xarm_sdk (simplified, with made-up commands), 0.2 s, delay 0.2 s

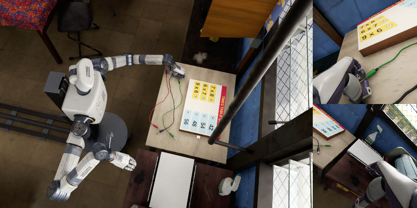R 349 -350 292, 0 0 -100, 100 -10 0, 96, tips 15 -12 123, 21 106 124, 4 106 125, -13 107 122, -28 104 102. L 617 399 -3, 2 -17 -98, -99 -11 0, 7, tips 18 -31 106, 18 -62 107, 6 -44 68, -10 -41 61, -22 -41 54. Base. Camera 525 -576 1682, -3 40 -92, 99 14 3
right.set_servo_cartesian([349.1, -349.7, 292.0, 179.9, 0.1, 84.4])
right.set_gripper_position(850)
right.move_thumb(14.9, -12.0, 123.1)
right.move_index(21.1, 105.7, 124.2)
right.move_middle(3.9, 106.3, 125.3)
right.move_ring(-12.5, 106.7, 121.6)
right.move_little(-28.1, 104.4, 102.2)
left.set_servo_cartesian([616.6, 399.1, -2.9, -180.0, -10.1, -83.6])
left.set_gripper_position(59)
left.move_thumb(17.5, -31.1, 105.8)
left.move_index(17.9, -61.6, 107.4)
left.move_middle(6.4, -43.9, 67.8)
left.move_ring(-10.3, -41.0, 60.7)
left.move_little(-21.9, -40.9, 53.6)
base.move(0.0, 0.0, 0.0)

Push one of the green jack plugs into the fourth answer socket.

left.set_servo_cartesian([616.3, 398.4, 4.2, -180.0, -10.1, -83.6])
left.set_gripper_position(58)
left.move_thumb(17.6, -31.3, 106.2)
left.move_index(17.7, -62.2, 107.3)
left.move_middle(6.4, -44.0, 73.2)
left.move_ring(-10.3, -40.4, 65.7)
left.move_little(-20.8, -38.9, 58.0)
base.move(-0.2, 0.0, 0.0)
